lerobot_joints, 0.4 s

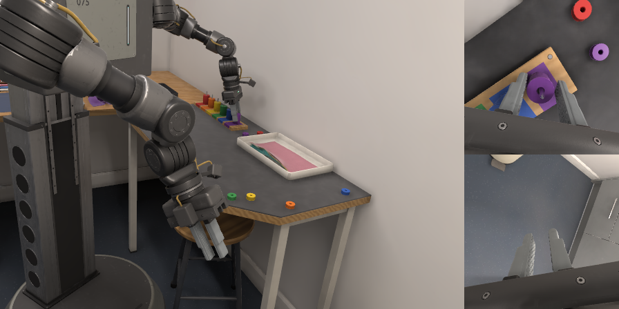R joints 93 24 -123 101 -45 -33 65, 608 -178 90, 52 5 -85, 84 10 53, 21. L joints 104 126 -123 103 -55 -10 78, 152 687 45, 25 7 -97, 25 -97 -1, 40. Torso joints 742. Base. Camera 918 -718 563, -44 81 -40, 85 52 10
{"right_j1.pos": 92.6, "right_j2.pos": 24.3, "right_j3.pos": -122.9, "right_j4.pos": 101.1, "right_j5.pos": -45.4, "right_j6.pos": -32.9, "right_j7.pos": 64.5, "right_grip.pos": 19, "left_j1.pos": 104.3, "left_j2.pos": 126.2, "left_j3.pos": -123.3, "left_j4.pos": 102.7, "left_j5.pos": -55.2, "left_j6.pos": -10.4, "left_j7.pos": 78.2, "left_grip.pos": 36, "t1.pos": 742.3, "forward.pos": 0.0, "left.pos": 0.0, "turn_left.pos": 0.0}

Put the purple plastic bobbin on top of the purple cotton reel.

{"right_j1.pos": 92.6, "right_j2.pos": 24.3, "right_j3.pos": -122.9, "right_j4.pos": 101.1, "right_j5.pos": -45.4, "right_j6.pos": -32.9, "right_j7.pos": 64.5, "right_grip.pos": 19, "left_j1.pos": 101.5, "left_j2.pos": 126.4, "left_j3.pos": -118.5, "left_j4.pos": 104.8, "left_j5.pos": -57.7, "left_j6.pos": -9.5, "left_j7.pos": 80.3, "left_grip.pos": 36, "t1.pos": 742.3, "forward.pos": 0.0, "left.pos": 0.0, "turn_left.pos": 0.0}
